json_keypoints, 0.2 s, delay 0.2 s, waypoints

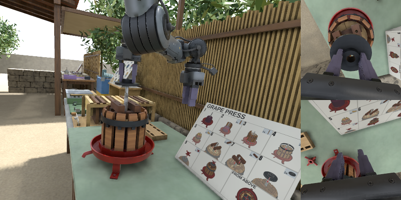R 420 -110 279, 0 0 -100, -14 -99 0, 34. L 205 26 348, 0 0 -100, 85 -52 0, 40. Base. Camera -52 -630 396, 49 86 -18, 87 -48 9
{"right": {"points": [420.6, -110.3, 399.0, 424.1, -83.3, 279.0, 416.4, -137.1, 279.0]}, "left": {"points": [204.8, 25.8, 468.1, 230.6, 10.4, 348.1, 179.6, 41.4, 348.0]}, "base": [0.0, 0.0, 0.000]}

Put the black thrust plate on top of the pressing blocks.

{"right": {"points": [420.3, -110.9, 399.1, 423.8, -84.0, 279.1, 416.1, -137.8, 279.1]}, "left": {"points": [205.1, 27.5, 456.1, 226.0, 15.0, 336.1, 184.7, 40.1, 336.1]}}
